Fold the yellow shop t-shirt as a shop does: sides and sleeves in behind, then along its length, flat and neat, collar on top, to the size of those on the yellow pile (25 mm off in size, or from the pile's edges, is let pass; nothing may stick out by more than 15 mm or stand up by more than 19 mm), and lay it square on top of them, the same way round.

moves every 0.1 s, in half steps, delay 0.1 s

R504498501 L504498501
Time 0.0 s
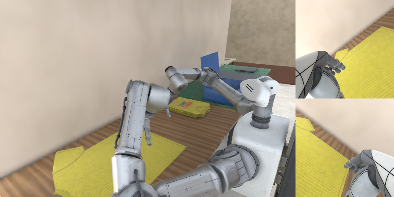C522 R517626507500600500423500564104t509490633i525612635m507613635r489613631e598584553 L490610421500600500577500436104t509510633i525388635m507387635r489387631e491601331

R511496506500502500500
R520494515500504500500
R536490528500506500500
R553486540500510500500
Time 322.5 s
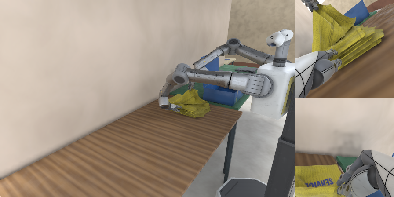C522 R590633644483596523489475596000t517541635i525555636m506557636r488551631e669547639 L554685614514597519443523421039t531395601i529345604m505335610r481343605e554574539

Rt505539481 L495500491
Rt505539481 L495500491
Rt505539481 L495500491
Rt505539481 L495500491
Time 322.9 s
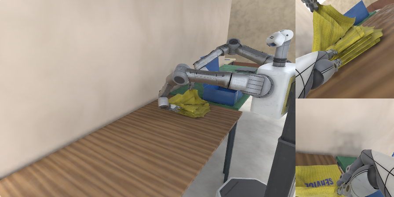C522 R590633644483596523489475596000t517541635i525555636m506557636r488551631e669547639 L553686612514597519443523421039t531395601i529345604m505334610r481343605e553575538

Rt505539481 L497500491
Rt505539481 L497500491m499504504
Rt505539481 L497500491
Rt505539481 L497498493
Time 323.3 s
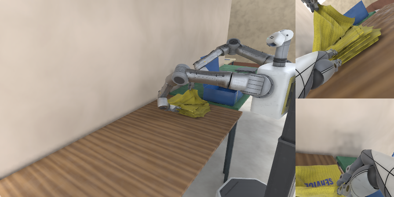C522 R590633644483596523489475596000t517541635i525555636m506557636r488551631e669547639 L552686611514597519443523421039t531395601i529345604m505334610r481343605e553575537

Rt505539481 L499498494m499502502
Rt505539481 L499498494
Rt505539481 L499498494m500499499
Rt505539481 Lm500497497
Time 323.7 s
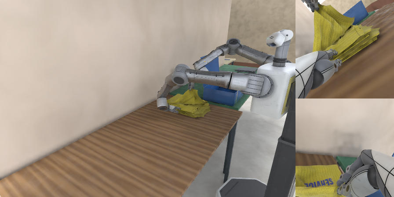C522 R590633644483596523489475596000t517541635i525555636m506557636r488551631e669547639 L551686609514597518443523421038t531395601i529345604m504337613r481343605e552575536

Rt505539481 L502496500
Rt505539481
Rt505539481
Rt505539481 L504496499
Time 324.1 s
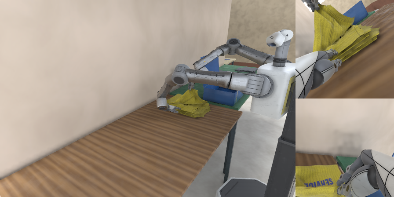C522 R590633644483596523489475596000t517541635i525555636m506557636r488551631e669547639 L550686609514597518443523421039t531395601i529345604m504335611r481343605e552575536

Rt505539481 L504492499
Rt505539481 L502486498
Rt505539481 L500480498
Rt505539481 L500478498
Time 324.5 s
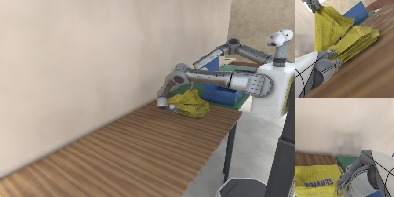C522 R590633644483596523489475596000t517541635i525555636m506557636r488551631e669547639 L550684609513597518443523421039t531395601i529345604m504335610r481343605e552573536

Rt505539481 L501476496
Rt505539481 L499476494
Rt505539481 L497474493
Rt505539481 L495476491
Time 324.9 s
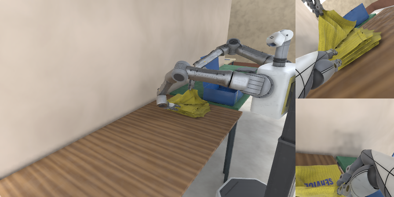C522 R590633644483596523489475596000t517541635i525555636m506557636r488551631e669547639 L550680608513597518443523421039t531395601i529345604m504335610r481343605e552570535

Rt505539481 L495482491
Rt505539481 L497486493
Rt505539481
Rt505539481 L502496498
